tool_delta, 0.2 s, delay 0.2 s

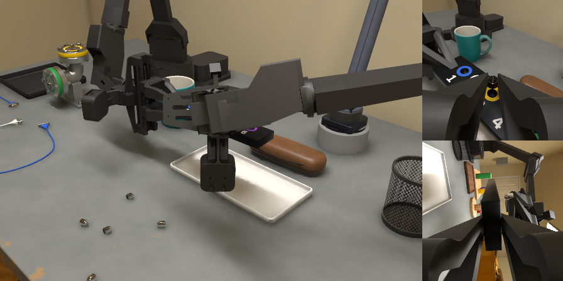R -53 331 724, 76 0 -65, 0 -100 -1, 14. L 8 301 673, -2 37 93, 100 1 2, 9. Camera 460, 0 48 88, 100 0 0

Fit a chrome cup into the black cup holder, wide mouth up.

R500500500500500500490 L491499501500501501491
